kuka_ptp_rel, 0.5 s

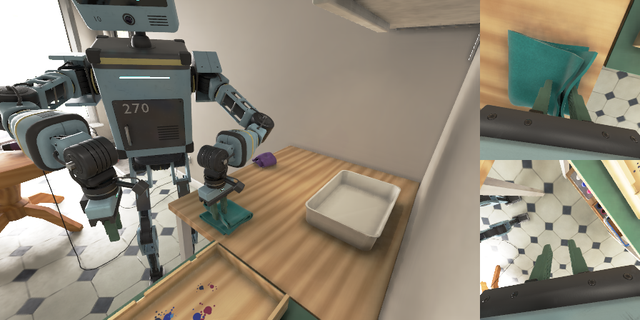R joints 99 13 -98 60 93 -82 -42, 566 -93 117, -9 1 -100, 100 -2 -9, 28. L joints 71 32 -71 90 60 -95 82, 477 193 40, -4 9 -99, 48 -87 -10, 28. Torso joints 485. Base. Camera 1065 55 510, -86 30 -41, 32 95 2

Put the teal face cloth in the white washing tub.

R: PTP_REL {A1 0.07, A2 -0.01, A3 0.03, A4 -0.04, A5 0.01, A6 -0.04, A7 -0.03}
L: PTP_REL {A1 3.70, A2 6.77, A3 1.03, A4 15.32, A5 4.59, A6 -3.51, A7 -7.77}
L: GRIP(34.8)
